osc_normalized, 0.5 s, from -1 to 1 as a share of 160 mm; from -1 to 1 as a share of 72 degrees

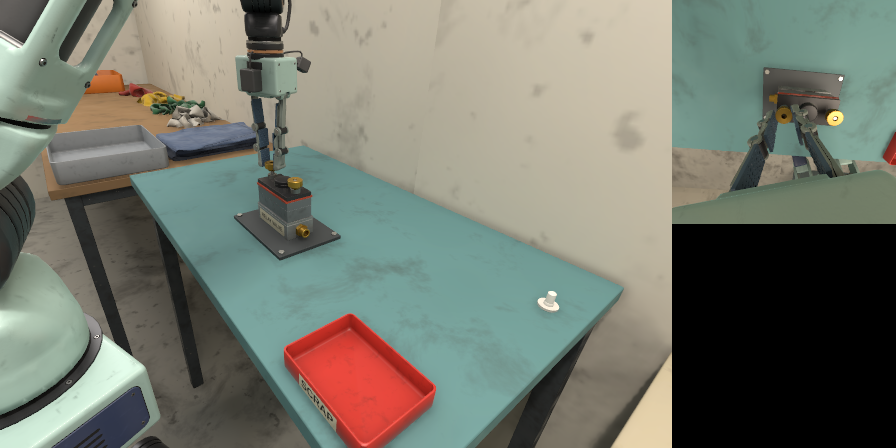R 514 105 993, 0 0 -100, 1 -100 0, 27. Base. Camera -9 -376 1220, 75 46 -47, 54 -84 3

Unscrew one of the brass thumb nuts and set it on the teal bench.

[0.001, -0.003, 0.017, 0.000, 0.000, 0.024, 0.70, 0.000, 0.000, 0.000]
